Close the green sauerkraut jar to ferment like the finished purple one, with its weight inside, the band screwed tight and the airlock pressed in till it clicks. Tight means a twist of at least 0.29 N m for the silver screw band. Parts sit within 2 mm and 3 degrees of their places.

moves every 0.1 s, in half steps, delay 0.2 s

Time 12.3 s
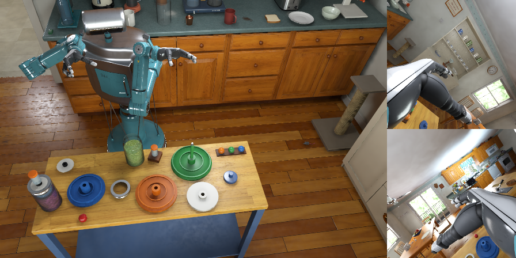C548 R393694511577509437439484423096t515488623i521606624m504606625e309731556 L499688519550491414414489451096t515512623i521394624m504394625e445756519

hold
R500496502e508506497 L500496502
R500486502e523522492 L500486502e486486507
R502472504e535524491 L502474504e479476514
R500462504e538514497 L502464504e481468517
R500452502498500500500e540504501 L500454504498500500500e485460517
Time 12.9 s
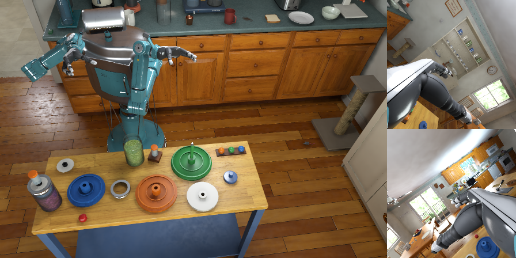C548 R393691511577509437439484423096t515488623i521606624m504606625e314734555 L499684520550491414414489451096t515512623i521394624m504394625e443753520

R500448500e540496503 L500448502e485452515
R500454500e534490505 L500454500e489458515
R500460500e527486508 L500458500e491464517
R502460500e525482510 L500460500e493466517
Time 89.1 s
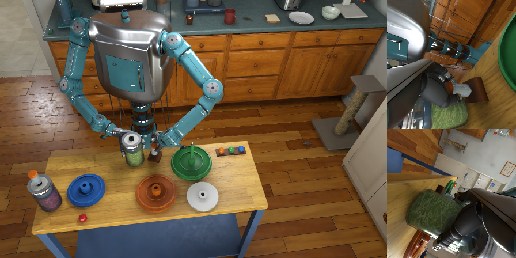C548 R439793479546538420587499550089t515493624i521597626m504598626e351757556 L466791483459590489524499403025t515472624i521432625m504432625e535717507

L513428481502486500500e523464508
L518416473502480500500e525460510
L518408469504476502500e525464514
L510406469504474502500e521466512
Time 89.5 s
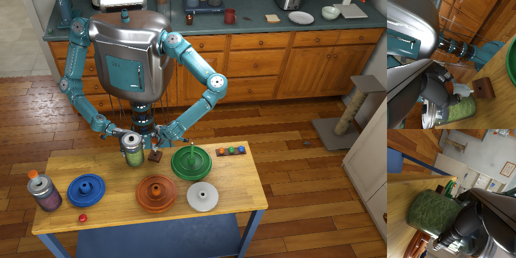C548 R439793479546538420587499550089t515493624i521597626m504597626e351757556 L469776479460591486533500406025t515472624i521432625m504432625e539710509

L484410477504470500500
L455418487504468500500
L428436501504470502500
L411456513504474502500
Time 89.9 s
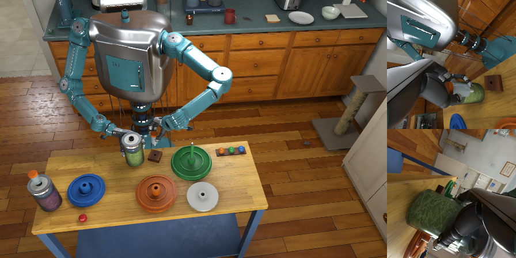C548 R439793479546538420587499550089t515493624i521597626m504597626e351757556 L466756474464591480553503415025t515472624i521432625m504432625e542704511

L405468519502476500500
L409474519502478500500e468490470
L433490515502484502500e474492478
L461506509502492502500
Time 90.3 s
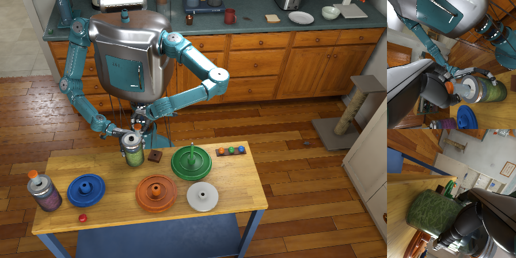C548 R439793479546538420587499550089t515493624i521597626m504597626e351757556 L446748477468592476568504427025t515472624i521432625m504432625e536702505

L484508503500496502500
L496504500
hold
hold
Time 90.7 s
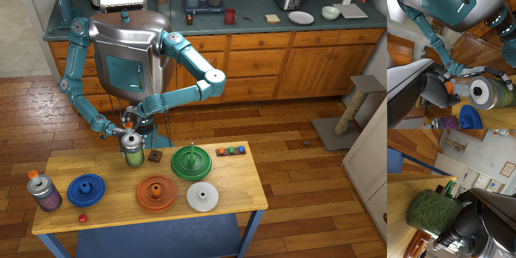C548 R439793479546538420587499550089t515493624i521597626m504597626e351757556 L441749478468591475571505430025t515472624i521432625m504432625e534703503

L500508500
L500516500
L500520500
L502518500
L502516500
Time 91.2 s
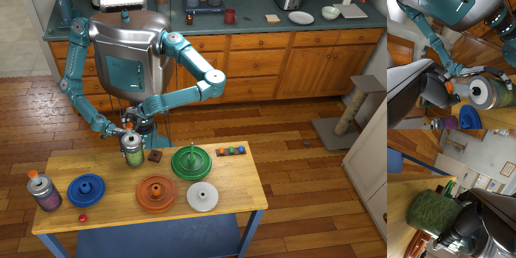C548 R439793479546538420587499550089t515493624i521597626m504597626e351757556 L441751478468591475571505430025t515472624i521432625m504432625e534704503

L500514500
hold
L500504502
hold
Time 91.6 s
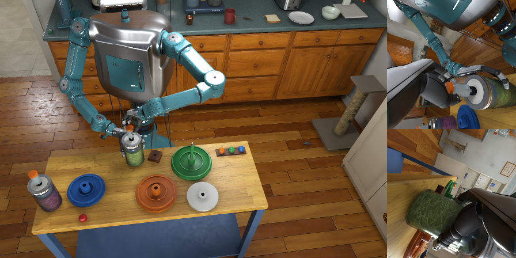C548 R439793479546538420587499550089t515493624i521597626m504597626e351757556 L441754478468591475571505430025t515472624i521432625m504432625e533705503

L500500500
L500500500t501482495i499513497m501507498
L500506500t503470489i499521493m501511496
L500512500t504463484i499525491m501513495
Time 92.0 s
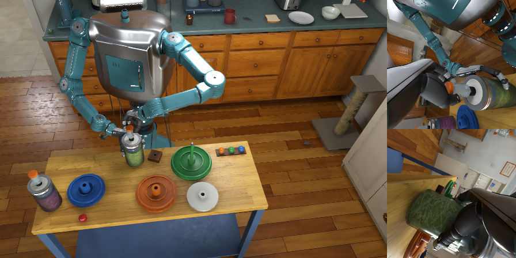C548 R439793479546538420587499550089t515493624i521597626m504597626e351757556 L441755478468591475571505430025t515472624i521432625m504432625e534705503

L500516500t504463483i499525490m500513495
L502518500500500498500t505462483i498526490m500514495
L502524500
L502528500
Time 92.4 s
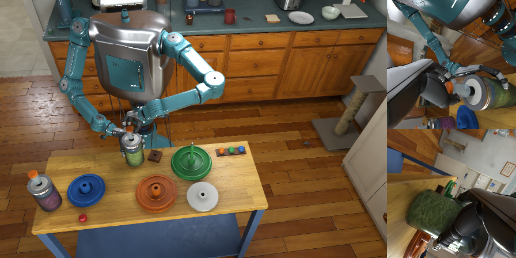C548 R439793479546538420587499550089t515493624i521597626m504597626e351757556 L440756478467591474571506430023t514471624i523433625m504432625e533706503

hold
hold
L500518500
L500510500
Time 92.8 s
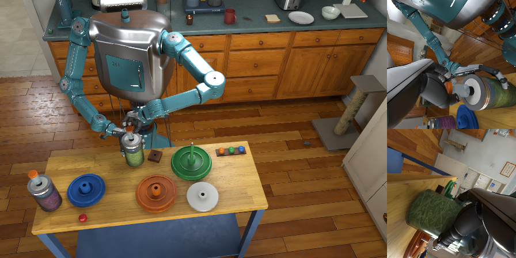C548 R439793479547538420587499550089t515493624i521597626m504597626e351757556 L441757478467591474571505430023t513471624i523434625m504433625e534706503

L500502500
L500496500
L500496500
hold
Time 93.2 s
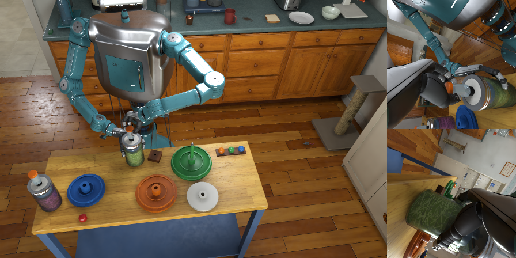C548 R439793479547538420587499550089t515493624i521597626m504597626e351757556 L441756478468592475571505430023t514472624i523434625m504433625e533706503

hold
Rt499511502i500489501m500496500 Lt502479493i498513496m500507498
Rt500499500i500499500m500499500 L500500500t499500500i500501500m500501500
Ri500501500m500501500 Lt500501500i500499500m500499500
Rt500499500i500501500m500502500 Lt500501500i500499500m500498500
Ri500502500m500502500 Lt500501500i500498500m500498500
Rt499500500i500502500m500503500 Lt500502500i500498500m500498500
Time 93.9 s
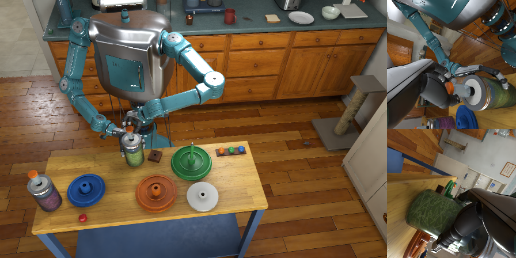C548 R439793479546538420587500550096t515489623i521600625m504600626e351757556 L441756478469591475571505430029t514475624i523431625m504430625e533706503

Rt500499500i500505500m500505500 Lt501509500i500491500m500492500
R498498502i500505499m500505499 L502498500t501513500i499486500m500487500
R491492517 L506484504t501516500i498483500m500483500
R482486533m500502499 L509468507t500517500i498483500m500482500e510482505
R473480546 L513456511t500514500i499488500m500487500e513476507
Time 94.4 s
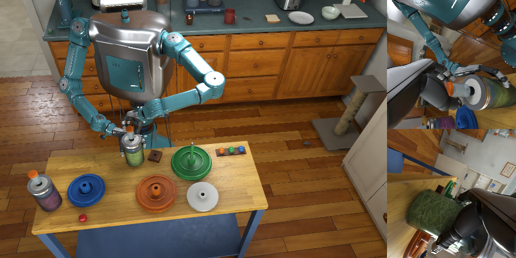C548 R438792480546538420586500550096t515488623i522605624m504605626e349756556 L441755478468591475571505430055t515487625i522417626m504417625e534705503

R470474552 L515448513m500494500e517476511
R466466559 L517440515e521476514
R467460563 L519432515
R472464552 L519426515
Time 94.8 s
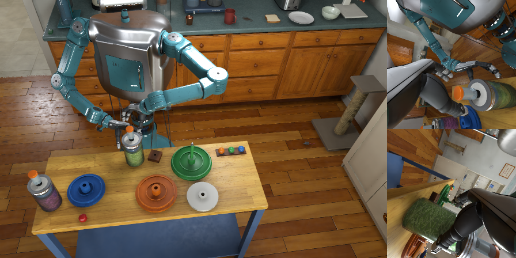C548 R432787491546538420587500550096t515488623i522606624m504606625e336753562 L444743481468591474571505430080t515501625i521406626m504405626e537700506

R481472538e463484519 L519426517
R489486519 L517442513
L511460507
L504480504
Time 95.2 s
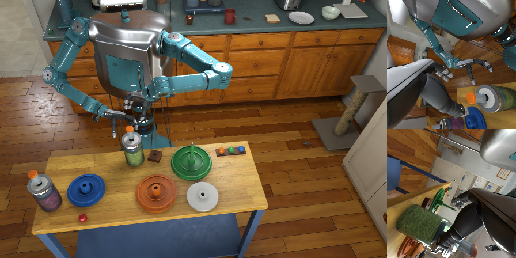C548 R427781500546538420587500550096t515488623i522606624m504606625e327750567 L448728484469591474571505430081t515501625i521405626m504405626e541695509

R502500500
hold
hold
R500500500
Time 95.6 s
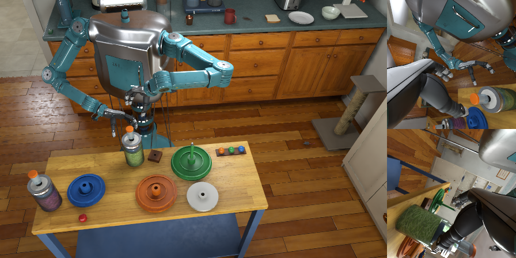C548 R427781500546538420587500550096t515488623i522606624m504606625e328750567 L449726485469591475571505430081t515501625i521405626m504405626e541695509

hold
hold
hold
hold
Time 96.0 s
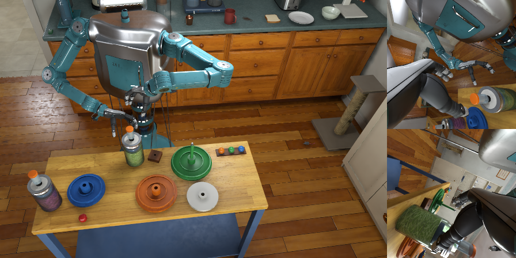C548 R427781500546538420586500550096t515488623i522606624m504606625e328750567 L449726485469591475571505430081t515501625i521405626m504405626e541695509

hold
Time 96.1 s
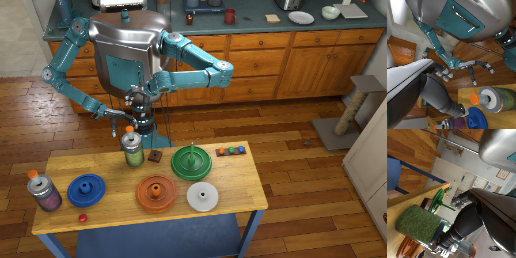C548 R427781500546538420586500550096t515488623i522606624m504606625e328750567 L449726485469591475571505430081t515501625i521405626m504405626e541695509

hold
hold
hold
hold
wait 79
done
